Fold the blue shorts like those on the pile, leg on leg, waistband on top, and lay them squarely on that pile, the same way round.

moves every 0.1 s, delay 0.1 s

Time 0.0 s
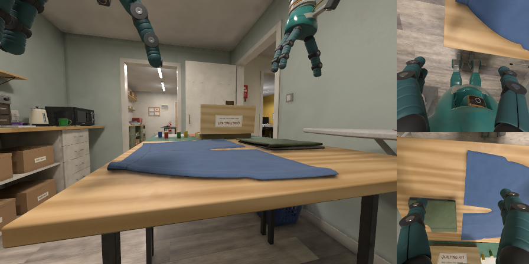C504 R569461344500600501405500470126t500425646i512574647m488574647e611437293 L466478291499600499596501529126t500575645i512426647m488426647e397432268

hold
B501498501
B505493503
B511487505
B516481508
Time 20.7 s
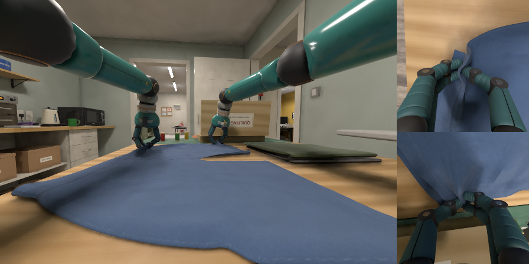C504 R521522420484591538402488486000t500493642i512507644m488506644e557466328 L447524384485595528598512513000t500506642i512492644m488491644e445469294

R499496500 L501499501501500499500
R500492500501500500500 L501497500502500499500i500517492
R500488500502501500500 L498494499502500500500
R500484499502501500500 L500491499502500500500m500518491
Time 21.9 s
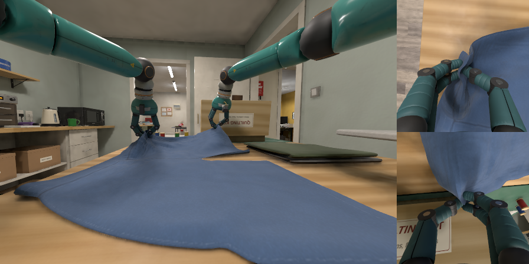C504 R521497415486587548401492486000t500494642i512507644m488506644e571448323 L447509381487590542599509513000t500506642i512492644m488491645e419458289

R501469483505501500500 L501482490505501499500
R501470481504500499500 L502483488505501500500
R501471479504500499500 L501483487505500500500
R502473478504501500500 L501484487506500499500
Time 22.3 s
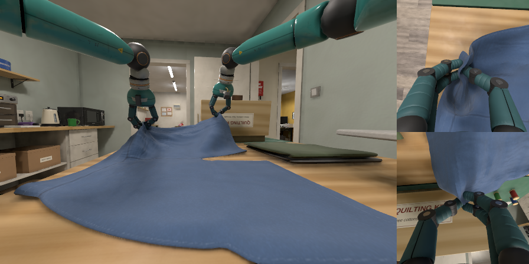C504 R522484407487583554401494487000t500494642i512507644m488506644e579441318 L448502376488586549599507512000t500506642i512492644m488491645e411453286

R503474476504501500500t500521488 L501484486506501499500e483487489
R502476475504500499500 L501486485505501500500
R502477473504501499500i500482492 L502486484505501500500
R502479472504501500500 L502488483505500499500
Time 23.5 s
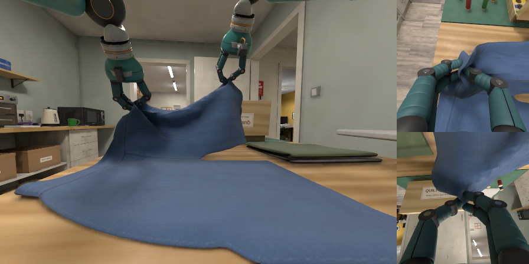C504 R525458367491569572401498489000t500494643i512507645m488506644e600436304 L450486353491570571599501511000t500506642i512492644m488491645e392444271

R503496475503501499500 L501499485503501500500
R501497477503501500500 L501499487503500500500
R501499480502500500500 L501499489503500500500
R501499484501500499500e503502499 L501500491503500500500
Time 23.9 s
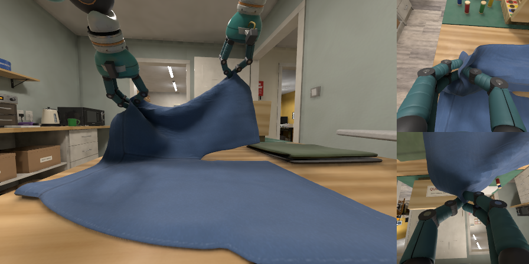C504 R526457358492566575400499490000t500494643i512507645m488506644e603436301 L450486348492567574599501510000t500506642i512492644m488491645e390444268

R501500487501500499500e501503501 L501500492502500499500
R501500490501500500500 L500500495
R501500493 L500500496501500500500
hold
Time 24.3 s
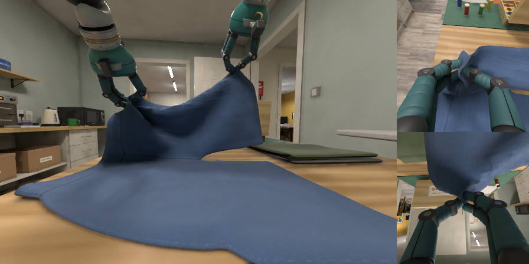C504 R527457353492564576400500490000t500494643i512507645m488506644e604437301 L451486345493565576600500510000t500506642i512492644m488491645e388444267

hold
R500499500
hold
hold
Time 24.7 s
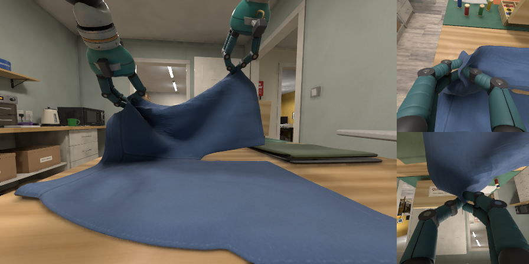C504 R527457352492565576400500490000t500494643i512507645m488506644e604437301 L451486345492564576599500510000t500506642i512492644m488491645e388444267

hold
hold
hold
hold
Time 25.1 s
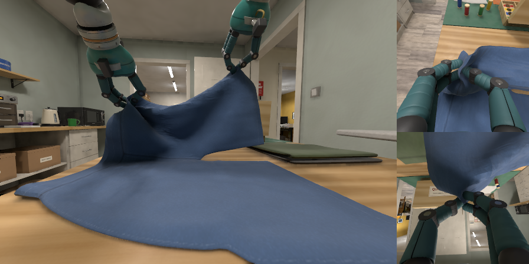C504 R527457352492565576400500490000t500494643i512507645m488506644e604437301 L451486345492565576599500510000t500506642i512492644m488491645e388444267

R500500500
hold
hold
hold
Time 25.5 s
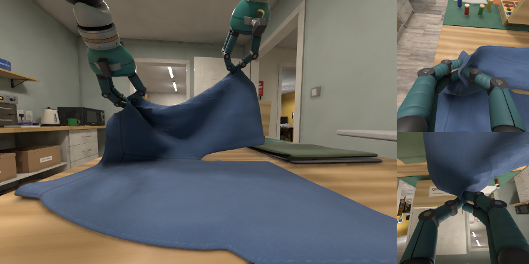C504 R527457352492565576400500490000t500494643i512507645m488506644e604437301 L451486345492565576599500510000t500506642i512492644m488491645e388444267

hold
hold
R499500501 L500500501 B499500500
R499500502 L499500501 B498500499
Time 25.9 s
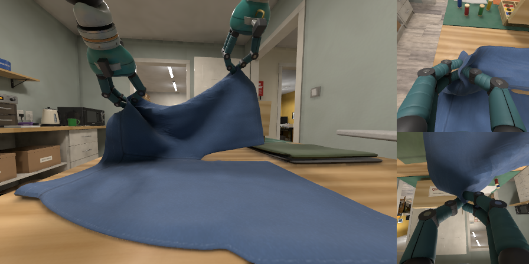C504 R527457352492565576400500490000t500494643i512507645m488506644e604437301 L451486345492565576599500510000t500506642i512492644m488491645e388444267

R498500502 L498500502 B497500499
R498500503 L497499503 B497501498
R497500505 L497499504 B496501498
R495500506 L496500504 B494500497
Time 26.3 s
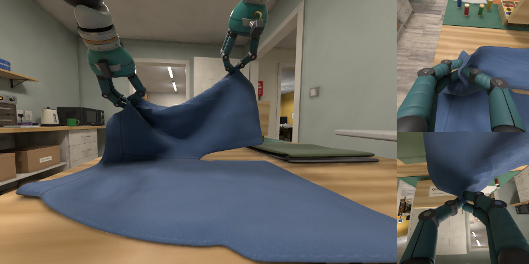C504 R526457354492565576400500490000t500494643i512507645m488506644e603437302 L450486346492565576600500510000t500506642i512492644m488491645e388444267

R495500506501499500500 L495500504500499500500 B493500497
R495499507501499500500 L495499505 B492501496
R493499509500499500500 L494500507500499500500 B491501495
R492500510500499500500 L492500507 B491501495
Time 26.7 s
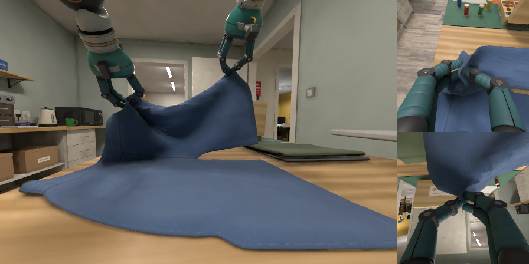C504 R523457357492564576401500489000t500494643i512507645m488506644e600437303 L448486348492565576599500511000t500506642i512492644m488491645e388445266

R493500510500499500500 L493500507501499500500e500499499 B490501495
R492500511500499500500 L492500509 B489501495
R491499512 L491499509500498500500 B488500494
R491499513501499500500 L490499509 B487501494
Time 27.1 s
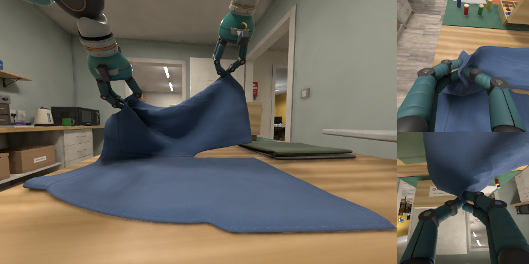C504 R520457362490565576401500488000t500494643i512507645m488506644e597437306 L444486352490564576599500513000t500506642i512492644m488491645e388445266

R491500514500498500500 L491500510500499500500 B487501493
R489500513500498500500 L490500510500499500500 B486501493
R488500514 L489500511500498500500 B485501493
R489500515500498500500e489497505 L489500510 B485501493
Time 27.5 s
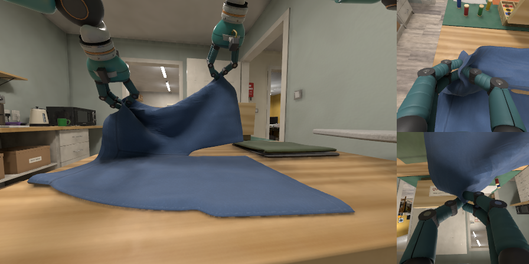C504 R515457368489564576401500485000t500494643i512507645m488506644e593437309 L440486357489565576599500515000t500506642i512492644m488491645e388446266

R488499515 L488499510500499500500 B485501492
R487499515501498500500 L487500512500498500500 B484501492
R487501516 L488500512 B484502492
R488500516500499500500 L488499511501499500500 B483502492
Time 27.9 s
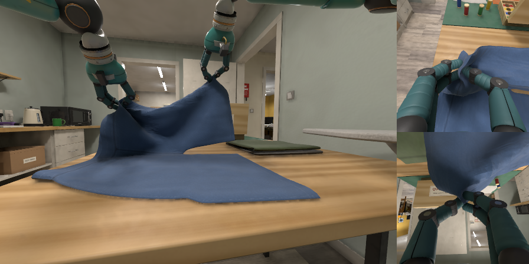C504 R510456375487564576401500483000t500494643i512507645m488506644e588437311 L434486362487565575598500517000t500506642i512492644m488491645e387447267

R486500516500498500500 L487499512501498500500 B483501491
R486500515 L487500512 B483501491
R487500516500498500500 L488500512500498500500 B483501492
R486500516 L487500511500498500500e503497502 B483501492
